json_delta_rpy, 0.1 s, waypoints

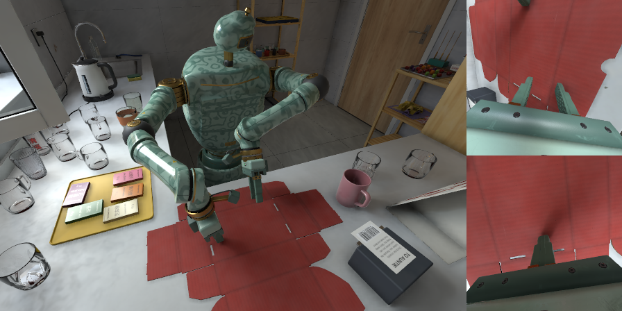R 711 -222 817, 10 25 -96, 99 2 11, 0. L 624 -69 832, 58 -8 -81, -81 8 -58, 46. Base. Camera 1051 -295 1369, -75 26 -61, 33 94 -1

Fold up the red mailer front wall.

{"right": {"position": {"x": 1.6, "y": -1.0, "z": -0.4}, "rotation": {"roll": -0.1, "pitch": 0.2, "yaw": 0.0}, "grip": 0.05}, "left": {"position": {"x": 5.8, "y": -10.4, "z": -1.7}, "rotation": {"roll": 0.0, "pitch": 0.3, "yaw": 2.0}, "grip": 0.43}, "base": {"forward": -0.1, "left": 0.0, "turn_left": 0.1}}
